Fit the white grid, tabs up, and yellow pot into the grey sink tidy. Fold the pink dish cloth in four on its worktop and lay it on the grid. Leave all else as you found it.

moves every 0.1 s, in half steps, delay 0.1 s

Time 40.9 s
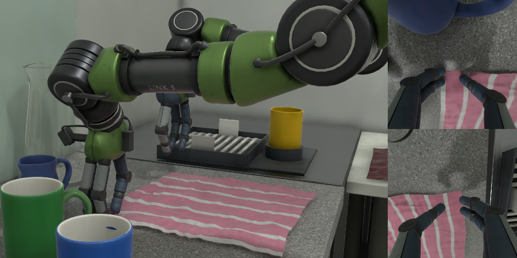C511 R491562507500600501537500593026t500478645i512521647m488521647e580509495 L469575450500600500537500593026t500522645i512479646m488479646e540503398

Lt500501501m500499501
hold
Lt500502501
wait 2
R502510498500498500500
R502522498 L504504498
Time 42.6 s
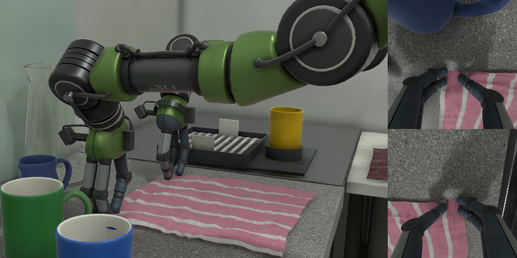C511 R491575507500600501534500594016t500483645i512516647m488515647e579508496 L469575450500600500537500593017t500518645i512483646m488484647e540503399

R499506488t500505500i500494500m500495500 L507502509t500495500i500505500m500505500
R499504488t500504500i500495500m500495500 L507502509t500495500i500505500m500505500
R499504490t500504500i500495500m500495500 L507502509t500496500i500505500m500505500
R499504488t500504500i500495500m500495500 L507502509t500496500i500505500m500505500
R499504488t500504500i500495500m500495500 L507502509t500496500i500505500m500505500
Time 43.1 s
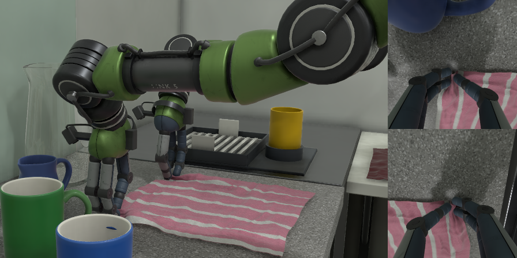C511 R490575505500600501534499594000t500490645i512507647m488508647e578508495 L470575452500600500537500593002t500510645i512491647m488491646e541503400

R501504488t500504500i500495500m500495500 L507502507t500496500i500505500m500505500
Rt500504500i500495500m500494500 L506502505t500496501i500505500m500505500
R503504494t500503500 L506500503i500506500m500505500
R507494495502500504500t500504498i500495498m500496498 L506490501502500504500t500498499i500503499m500503499
R511480493503500508500t500508497i500493497m500494497 L510476497503500510500t500494497i500507497m500507497
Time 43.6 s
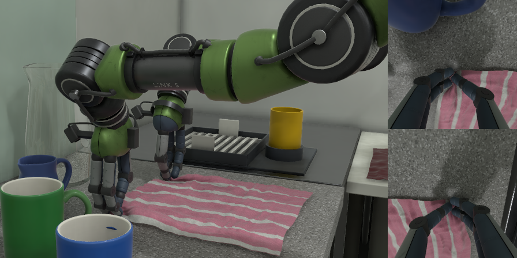C511 R490575504499600501534499594000t500491646i512504648m488505648e578507494 L470575454500600500537500593000t500507647i512494648m488494648e541503400

R517456492508498519500m500494497 L517454492508500519500t500492496i500508496m500508496
R527434489513498530500 L528432487513500530500m500507497
R544424483518498542500 L545424479518500542500
R561424476519496550500 L559424472521500551500
R571430476520496555500 L568430469522500555500
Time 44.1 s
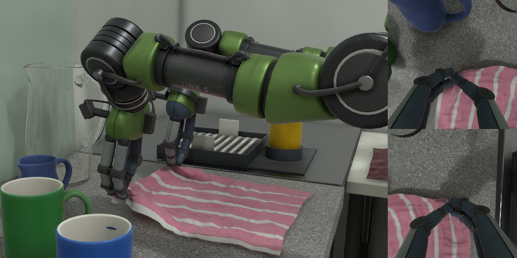C511 R494565502482598508533499594000t500493646i512504648m488502646e590516490 L474565452482598507537500593000t500507646i512495648m488495647e553514395

R571438476520496555500 L568438469522500555500
R558452480517498546500 L557452474519500544500
R542466484514498534500 L542464480514500534500
R525480491 L523478488
R513490495505500511500 L511490493
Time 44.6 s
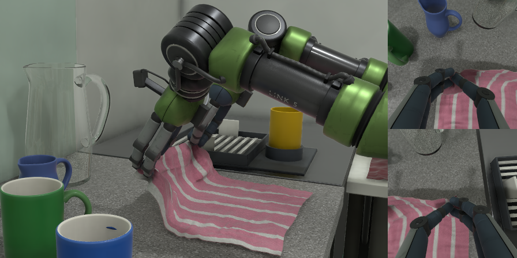C511 R505555498453586518531497595000t500493646i512504648m488502646e616527482 L485554447453586519537499593000t500507646i512495648m488495647e578526383

R504496498502500504500 L504496496502500504500
L502500498
hold
hold
hold
